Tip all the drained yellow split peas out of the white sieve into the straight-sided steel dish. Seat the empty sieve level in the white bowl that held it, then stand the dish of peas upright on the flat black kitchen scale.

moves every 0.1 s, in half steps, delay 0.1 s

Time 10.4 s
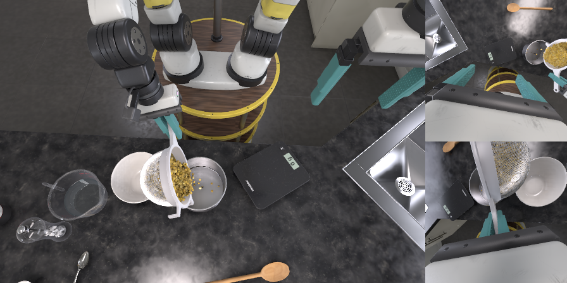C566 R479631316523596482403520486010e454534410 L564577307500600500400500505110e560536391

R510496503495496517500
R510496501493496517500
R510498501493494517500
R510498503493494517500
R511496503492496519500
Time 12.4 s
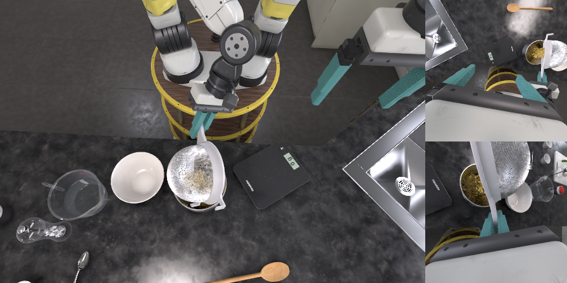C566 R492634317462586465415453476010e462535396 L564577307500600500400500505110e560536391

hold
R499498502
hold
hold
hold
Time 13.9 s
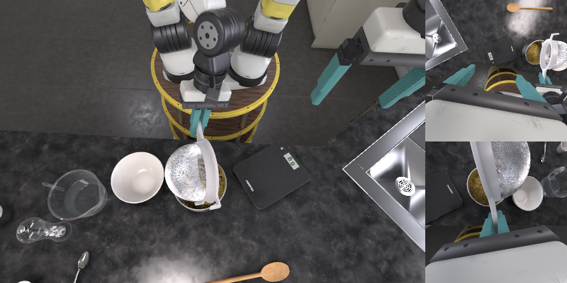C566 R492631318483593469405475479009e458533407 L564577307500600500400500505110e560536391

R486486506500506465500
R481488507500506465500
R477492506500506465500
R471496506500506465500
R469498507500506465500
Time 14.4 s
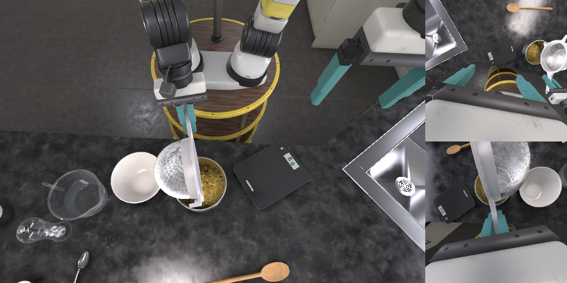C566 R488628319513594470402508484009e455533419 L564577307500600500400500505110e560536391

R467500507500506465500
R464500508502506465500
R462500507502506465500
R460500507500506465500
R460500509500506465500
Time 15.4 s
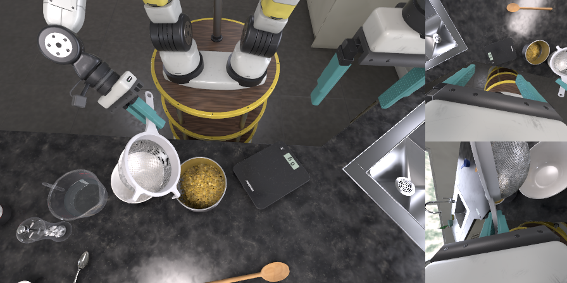C566 R467628322566567467428569495009e449534413 L563577307500600500400500505110e560536391

R465500506500506465500
R467500505501506463500
R471500506501506463500
R473500507500506465500
R477500506500506465500
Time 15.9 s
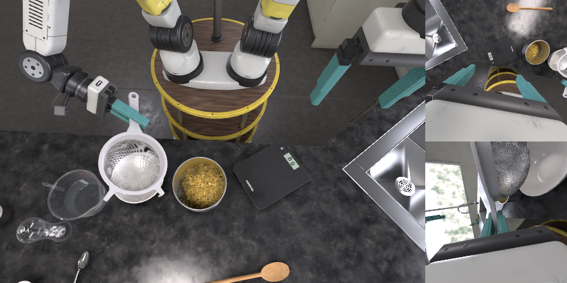C566 R458628323583542463455589500009e441538396 L563577307500600500400500505110e560536391

R482500505500506465500
R486500504500506465500
R493500504500506465500
R498500501501506469500
R499498502501504475500
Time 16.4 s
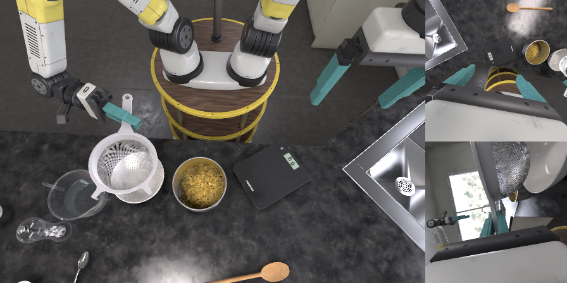C566 R453629323590513458487599502009e431547382 L563577307500600500400500505110e560536391

R501498502501502484500
hold
hold
hold
hold
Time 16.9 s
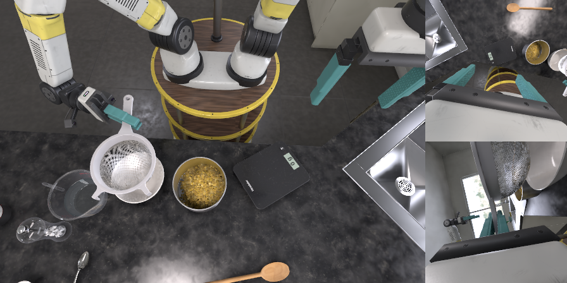C566 R453629323590501456500600503009e427551377 L563577307500600500400500505110e560536391

hold
R501500502
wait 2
R501520502
R501544502e485530460
R502562501
R502568501
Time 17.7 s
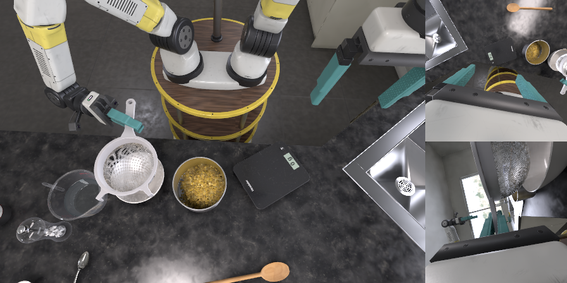C566 R453635323590501457500600503009e425554373 L563577307500600500400500505110e560536391

R501560502
R501548504
R501534502
R501526502
R501520502
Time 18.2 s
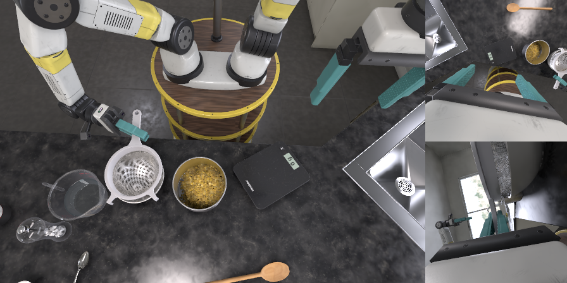C566 R453649323590501457500600503009e419565364 L563577307500600500400500505110e560536391

R501516502
R501510502
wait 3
R501498502500500500500
hold
hold
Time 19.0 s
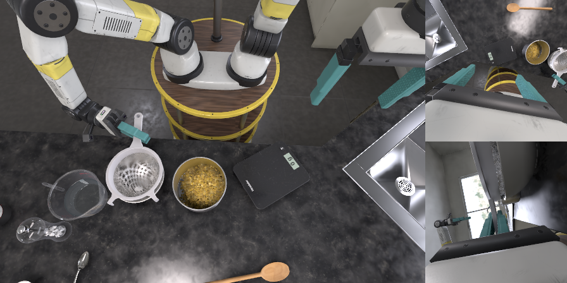C566 R453652323590500456500600500009e417568362 L563577307500600500400500505110e560536391

hold
hold
hold
hold
hold
R501498502500500500540
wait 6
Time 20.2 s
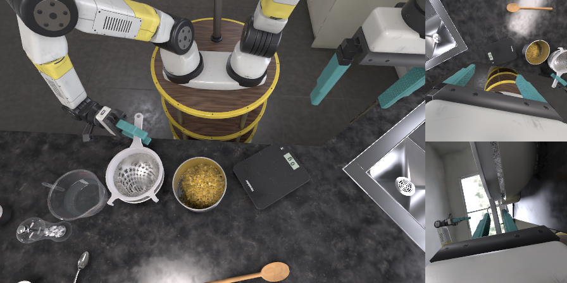C566 R453652323590500456500600501043e417568362 L563577307500600500400500505110e560536391

hold
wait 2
R480500513504498501500 L484518497500498500491
R457500525 L465540492500494500481
R435496535502500501500e461506534 L447558488500492500500
R421492541e450506550 L437568487500490500472
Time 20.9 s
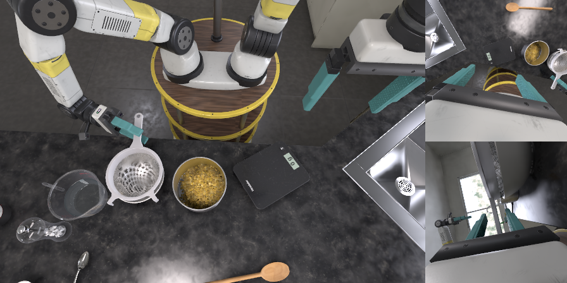C566 R448652325590501457500600502049e415568363 L560581306500600500400500503110e559536391

R414484543e449504558 L433574486498490499500
R421478541e454500561 L436576485498490501477
R438474534e470496550 L438576485499490502500
R458474523e483494535 L438578485499490502490
R482482511e492496519 L440580484500492500500
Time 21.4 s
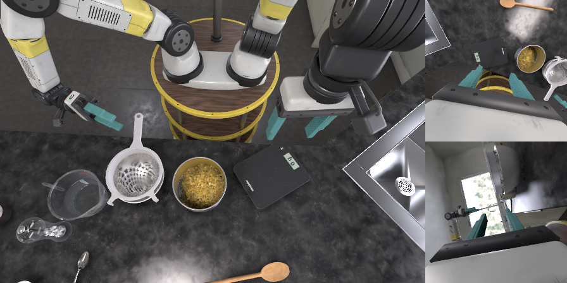C566 R427648336590502457499600503049e403568378 L542601302500600500400500493073e556536389

R496494505 L441578487500492500491
L443580487498490501500
L445582488498490501490
L449584489499492502500
L452586488499494502500
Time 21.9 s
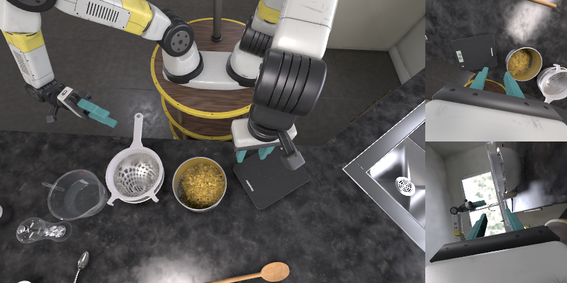C566 R425646337590502457500600503049e403567381 L525624297501600500401501484044e551538380

L457588489500494500500
R501498502 L464586493498494499500
L478572498498496501500
L490554499
R503498503 L498528499
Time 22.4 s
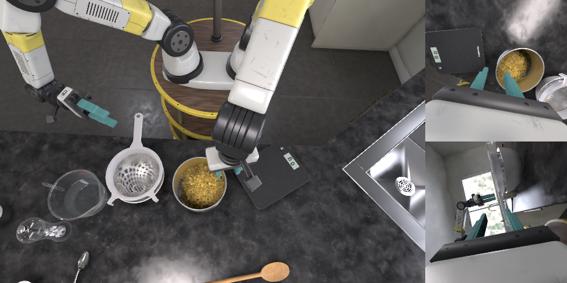C566 R424646337590502457500600503049e403567381 L514647294501600500402501479044e545543369

hold
hold
hold
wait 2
L504498501
hold
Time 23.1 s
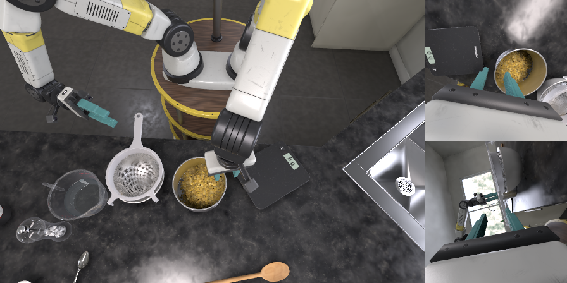C566 R425646337590502457500600503049e403567381 L514650294500600500402500479044e544544368

hold
hold
L501520502
L501544504
L501558502
L501562502500500500485
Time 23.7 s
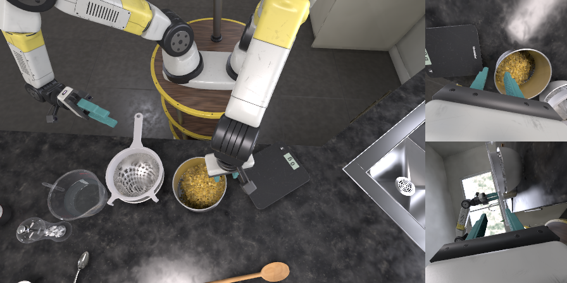C566 R425646337590502457500600503049e403567381 L514657294500600500402500479044e543545366

L501556502
L501542502
L501522502
hold
hold
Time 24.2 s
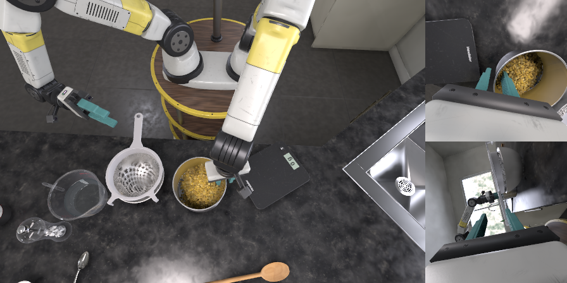C566 R425646337590502457500600503049e403567381 L514668294500600500402500479029e541548360

L503498503500500500471
hold
hold
hold
hold
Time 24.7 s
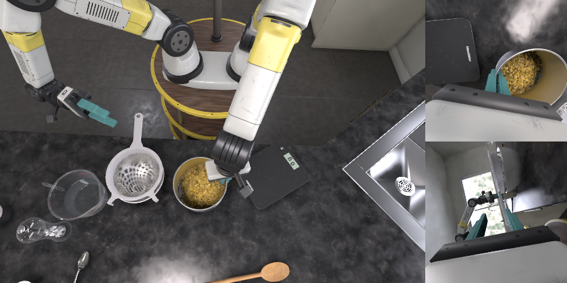C566 R425646337590502457500600503049e403567381 L513668295499600500402499480004e542548361

hold
hold
L504484501
L506468502
L508446500
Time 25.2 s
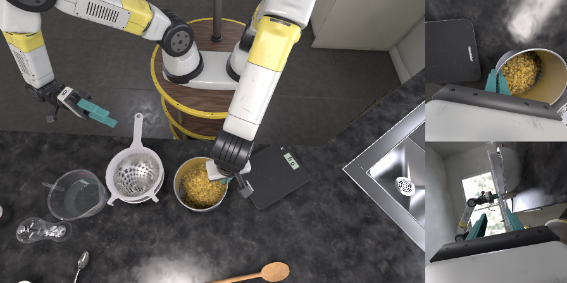C566 R425646337590502457500600503049e403567381 L514666295501600501402501479004e542548361

L524432505
L555438510
L583450516
L599468519
L601482520
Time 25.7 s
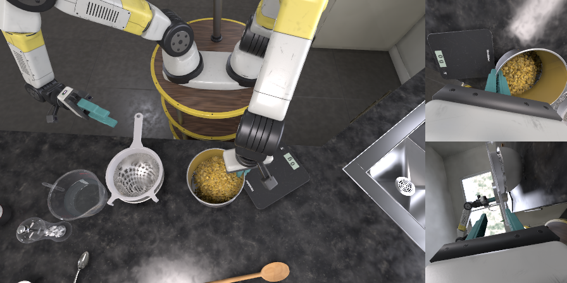C566 R425646337590502457500600503049e403567381 L528653297501600500402501479004e548543370

L602492520
L603492518
L602490520
L601492520
L592502519
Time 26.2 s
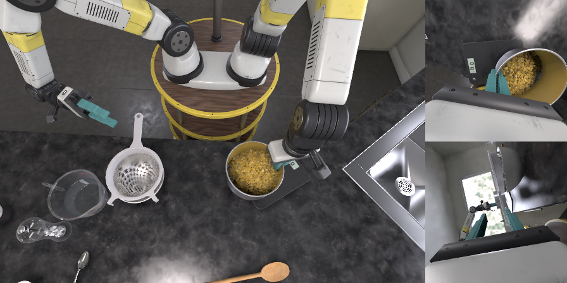C566 R425646337590502457500600503049e403567381 L555651302501600500402501479004e558540378

L581512516
L555522512
L527526506
L507516504
hold
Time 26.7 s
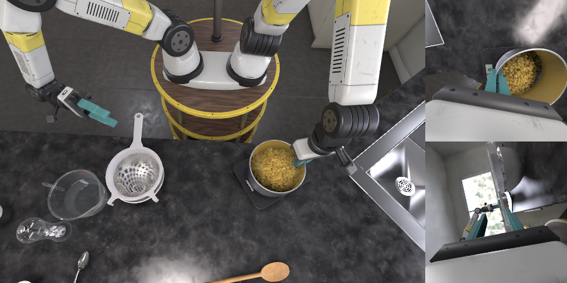C566 R425646337590502457500600503049e403567381 L571657305501600501402502479004e563540379

hold
L499496502499500504500
L500496500
L499496502499500504500
L499494502
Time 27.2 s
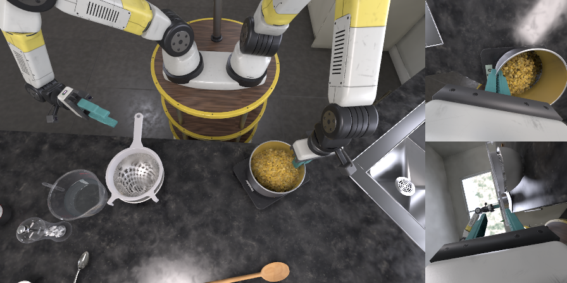C566 R425646337590502457500600503049e403567381 L571658305501600500402501479004e563540378

L501494502499500504500
hold
hold
hold
hold
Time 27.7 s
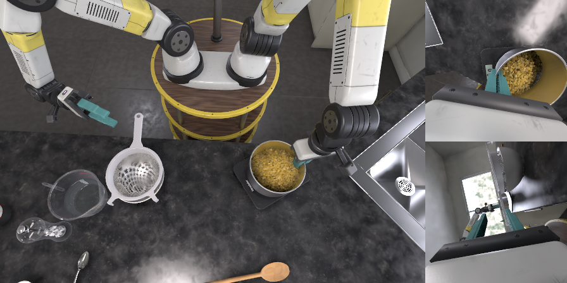C566 R425646337590502457500600503049e403567381 L571657305500600500402501479004e563540378

hold
L499496502499500504500
hold
hold
hold
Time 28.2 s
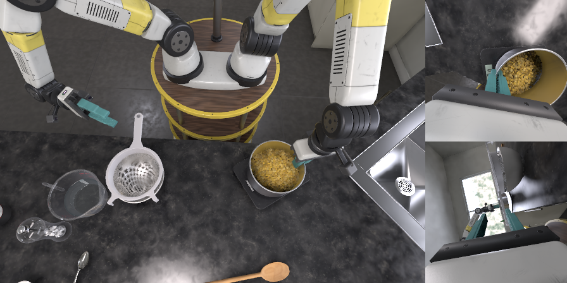C566 R425646337590502457500600503049e403567381 L571658305500600500402500479004e563540378

hold
hold
hold
hold
hold
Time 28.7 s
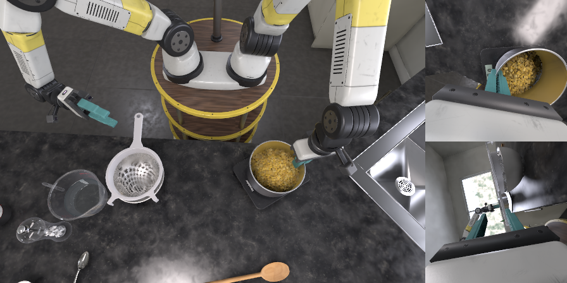C566 R425646337590502457500600503049e403567381 L571658305500600500402500479004e563540378

hold
hold
hold
hold
hold
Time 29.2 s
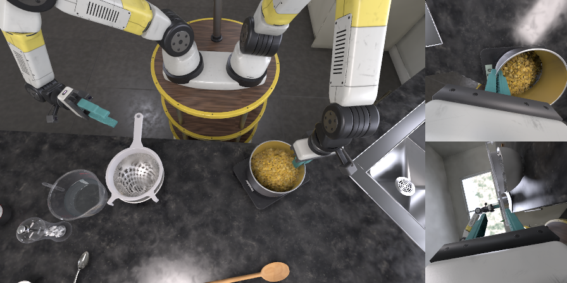C566 R425646337590502457500600503049e403567381 L571658305500600500402500479004e563540378

L500496500
L500504500
L499514502
L499520502
L501518502
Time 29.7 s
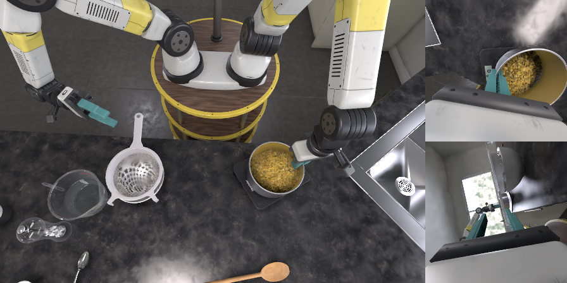C566 R425646337590502457500600503049e403567381 L570660305500600500402500479004e563541377

L501512502
L501506502
hold
hold
hold
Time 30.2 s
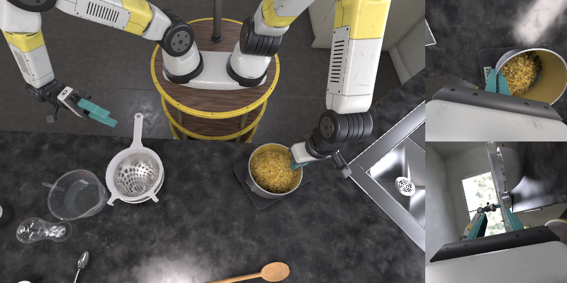C566 R425646337590502457500600503049e403567381 L571663305499600500402499479004e564542375

hold
L501502502501500498530
hold
hold
hold
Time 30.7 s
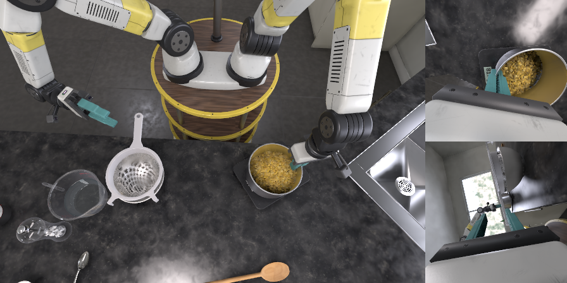C566 R425646337590502457500600503049e403567381 L571663305499600500402499479008e564542375

hold
hold
L501498502
L501484502
L501462502
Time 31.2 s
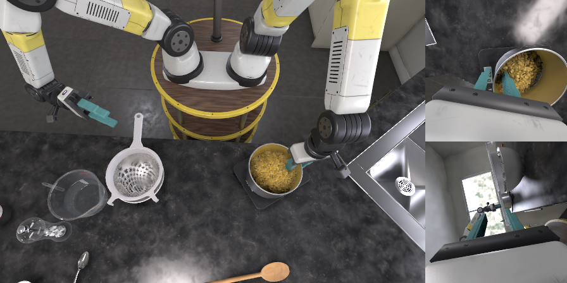C566 R425646337590502457500600503049e403567381 L570663305500600500402500479034e563542375

L501440502
L501422502
L502414501
L502416501
L501430502
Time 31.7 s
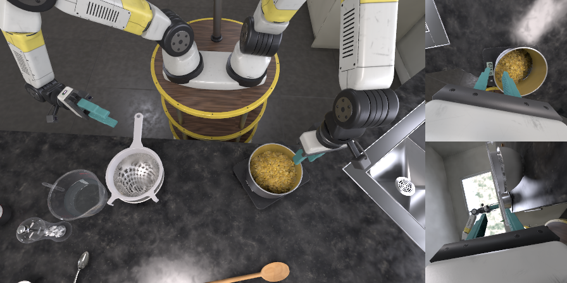C566 R425646337590502457500600503049e403567381 L571645305500600500402500479034e563539383

L501446502
L501470502
hold
L501498502
hold
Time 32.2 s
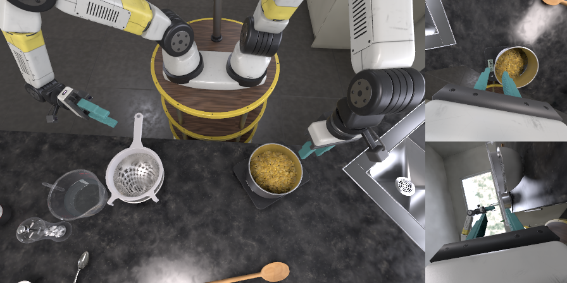C566 R425646337590502457500600503049e403567381 L570635305500600500402500479034e562537388

hold
hold
hold
hold
hold
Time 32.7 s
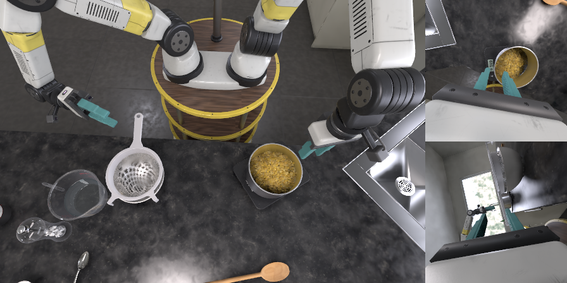C566 R425646337590502457500600503049e403567381 L570635305500600500402500479034e562537388

hold
hold
hold
hold
hold
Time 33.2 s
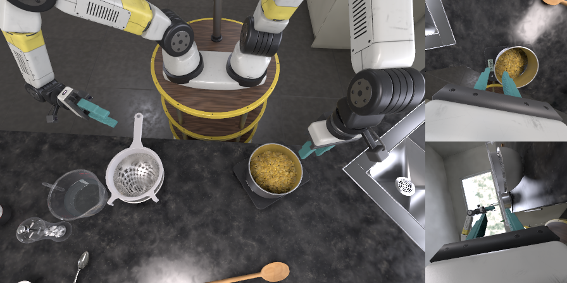C566 R425646337590502457500600503049e403567381 L570635305500600500402500479034e562537388

done
